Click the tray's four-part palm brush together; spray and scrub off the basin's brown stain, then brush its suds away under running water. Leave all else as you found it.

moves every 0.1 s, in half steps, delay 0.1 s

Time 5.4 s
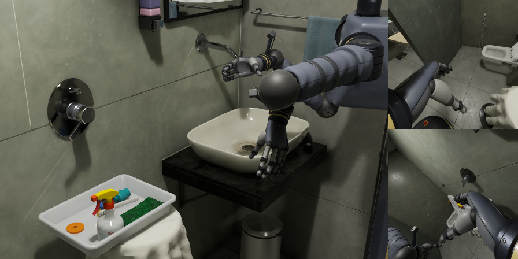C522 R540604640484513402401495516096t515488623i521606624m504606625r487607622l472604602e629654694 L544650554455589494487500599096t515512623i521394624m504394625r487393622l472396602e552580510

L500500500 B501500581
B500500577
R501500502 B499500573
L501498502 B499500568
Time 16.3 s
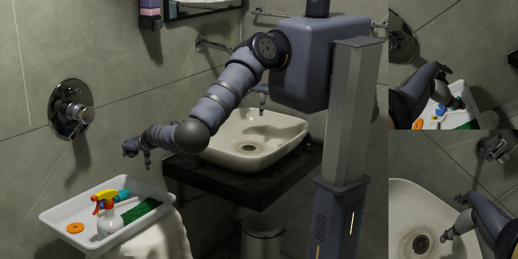C522 R559667731466590525427457554096t515488623i521606624m504606625r487607622l472604602e661650668 L445681624489595530578527444059t515504625i515403626m506456574r490460566l478461560e497616525

L413528415488436487500t500485502i500515502m500500497r500499498l501499498
L413528415488436487500t500498499i500502499m500500501r500500501l501500500
L413528418488436487500t500496500i500503500m501500500r501500500e489524533
L413528418488436487500t500507498i500492498m500500502r500500501
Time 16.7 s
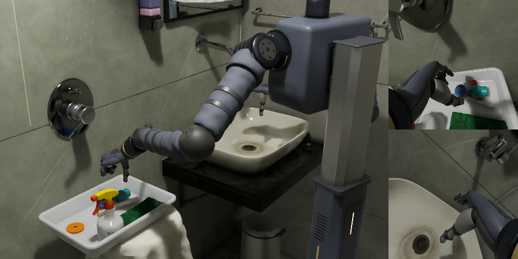C522 R559667731466590525427457554096t515488623i521606624m504606625r487607622l472604602e661650668 L426688604489598516598513484048t515496625i515411626m506457573r490460565l479461559e501621527

L412528416488436487500t500503499i500498499
L412528416487438485500t500491500i501509500m500500499r500500499l500500499
L419532423488444487500t500496500i500504500m499500500r500500501l500500501
L436542435489456491500t500491500i500508500m500500499r500500499l500500499
